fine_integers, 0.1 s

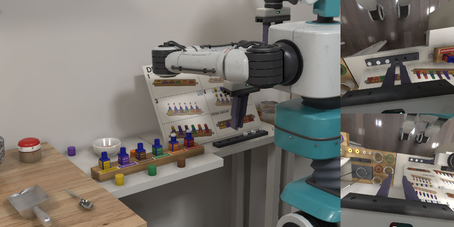R 450 -190 261, 0 0 -100, 0 100 0, 38. L 383 26 52, 14 0 -99, -2 100 0, 15. Base. Camera -768 1040 554, 80 -52 -29, -55 -84 -2
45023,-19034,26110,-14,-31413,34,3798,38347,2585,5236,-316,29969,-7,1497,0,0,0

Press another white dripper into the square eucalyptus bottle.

44995,-19010,26137,-16,-31417,39,3798,38342,4976,9418,-332,29999,14,0,3,-7,-3
